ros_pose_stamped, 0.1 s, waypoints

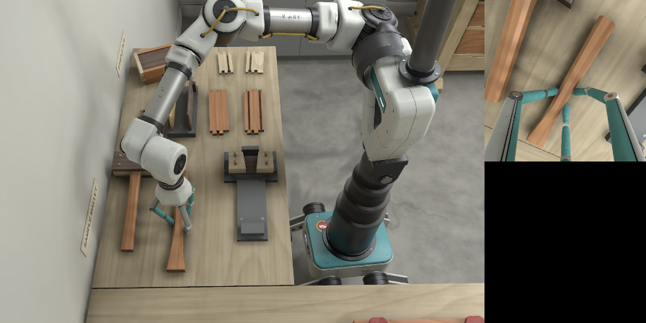R 570 124 16, 0 0 -100, -100 10 0, 32, tips 0 -23 200, 18 12 199, -18 12 199. Camera 460 707 1125, -5 -56 -83, -99 10 -1
pose: {position: {x: 0.5696, y: 0.1238, z: 0.0157}, orientation: {x: -0.672, y: 0.740, z: 0.001, w: 0.001}}
gripper: {position: 0.0317}
thumb: {thumb_x: 0.0000, thumb_y: -0.0234, thumb_z: 0.1997}
index: {index_x: 0.0183, index_y: 0.0119, index_z: 0.1995}
middle: {middle_x: -0.0179, middle_y: 0.0119, middle_z: 0.1992}

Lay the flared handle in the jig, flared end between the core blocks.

pose: {position: {x: 0.5689, y: 0.1236, z: 0.0160}, orientation: {x: -0.672, y: 0.741, z: -0.002, w: 0.002}}
gripper: {position: 0.0170}
thumb: {thumb_x: 0.0000, thumb_y: -0.0114, thumb_z: 0.1967}
index: {index_x: 0.0129, index_y: 0.0025, index_z: 0.1965}
middle: {middle_x: -0.0152, middle_y: 0.0041, middle_z: 0.1965}
